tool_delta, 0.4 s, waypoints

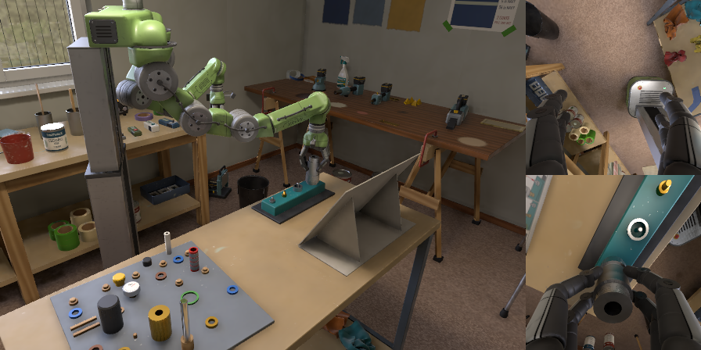R 214 628 1370, 0 100 -1, -97 0 24, 27, tips 19 -21 146, 18 22 146, -18 20 146, -18 -22 146. L -206 584 1779, 0 100 0, 25 0 -97, 126, tips 18 74 147, 18 -74 147, -18 -74 147, -18 74 147. Base. Camera 751, 1 44 90, 100 -2 0

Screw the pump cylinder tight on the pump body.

R501500499500500600486t499510496i500486495m500486495r500515494 L500501500500500500500 B500500500
